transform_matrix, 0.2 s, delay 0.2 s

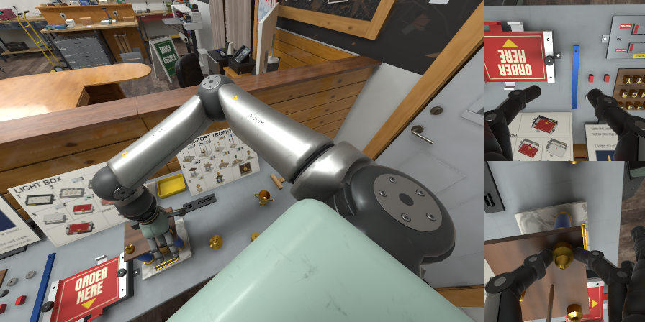R 424 38 196, -1 1 -100, -94 33 1, 22, tips 0 -22 145, 23 82 144, 0 17 146, -23 78 145. L 514 500 262, -1 0 -100, 33 94 0, 55, tips 0 37 145, 23 -102 129, 0 -36 147, -23 -103 129. Base. Camera 117 -46 787, 51 -42 -75, -63 -77 0
right matrix: -0.328 -0.945 -0.010 0.424 -0.945 0.328 0.006 0.038 -0.003 0.011 -1.000 0.196; gripper: 0.022; thumb: 0.000 -0.022 0.145; index: 0.023 0.082 0.144; middle: 0.000 0.017 0.146; ring: -0.023 0.078 0.145
left matrix: -0.943 0.333 -0.005 0.514 0.333 0.943 -0.002 0.500 0.004 -0.004 -1.000 0.262; gripper: 0.055; thumb: 0.000 0.037 0.145; index: 0.023 -0.102 0.129; middle: 0.000 -0.036 0.147; ring: -0.023 -0.103 0.129
base: 0.000 0.000 0.000

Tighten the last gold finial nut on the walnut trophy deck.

right matrix: -0.958 -0.287 -0.008 0.425 -0.287 0.958 0.004 0.037 0.007 0.007 -1.000 0.196; gripper: 0.007; thumb: 0.000 -0.011 0.141; index: 0.023 0.079 0.145; middle: 0.000 0.003 0.141
left matrix: -0.943 0.333 -0.005 0.514 0.333 0.943 -0.002 0.499 0.004 -0.004 -1.000 0.262; gripper: 0.056; thumb: 0.000 0.038 0.145; index: 0.023 -0.101 0.130; ring: -0.023 -0.102 0.129
